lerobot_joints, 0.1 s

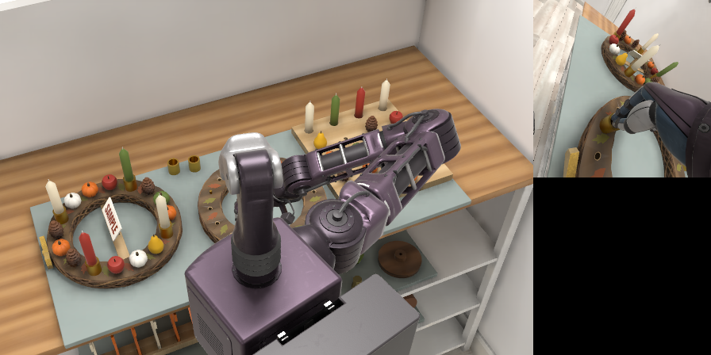R joints 95 81 -124 135 -130 34 -152, 359 -200 943, 1 0 -100, 74 67 1, 0, tips 12 32 105, 19 38 104, 5 38 102, -8 34 52, -18 34 47. Torso joints 722. Base. Camera -422 320 2074, 56 -41 -72, -60 -80 -1
{"j1.pos": 95.0, "j2.pos": 80.6, "j3.pos": -124.5, "j4.pos": 135.0, "j5.pos": -129.7, "j6.pos": 34.0, "j7.pos": -151.8, "grip.pos": 0, "thumb_x.pos": 12.1, "thumb_y.pos": 32.4, "thumb_z.pos": 105.0, "index_x.pos": 18.9, "index_y.pos": 37.7, "index_z.pos": 104.0, "middle_x.pos": 4.8, "middle_y.pos": 38.2, "middle_z.pos": 101.9, "ring_x.pos": -7.9, "ring_y.pos": 33.8, "ring_z.pos": 52.3, "little_x.pos": -17.7, "little_y.pos": 33.6, "little_z.pos": 47.4, "t1.pos": 721.6, "forward.pos": 0.0, "left.pos": 0.0, "turn_left.pos": 0.0}

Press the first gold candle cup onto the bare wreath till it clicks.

{"j1.pos": 94.0, "j2.pos": 80.6, "j3.pos": -125.0, "j4.pos": 134.3, "j5.pos": -130.3, "j6.pos": 33.2, "j7.pos": -151.6, "grip.pos": 0, "thumb_x.pos": 13.4, "thumb_y.pos": 39.9, "thumb_z.pos": 102.7, "index_x.pos": 19.8, "index_y.pos": 39.9, "index_z.pos": 105.2, "middle_x.pos": 5.2, "middle_y.pos": 39.2, "middle_z.pos": 103.9, "ring_x.pos": -7.9, "ring_y.pos": 34.8, "ring_z.pos": 51.4, "little_x.pos": -17.7, "little_y.pos": 33.5, "little_z.pos": 46.4, "t1.pos": 720.6, "forward.pos": 0.0, "left.pos": 0.0, "turn_left.pos": 0.0}
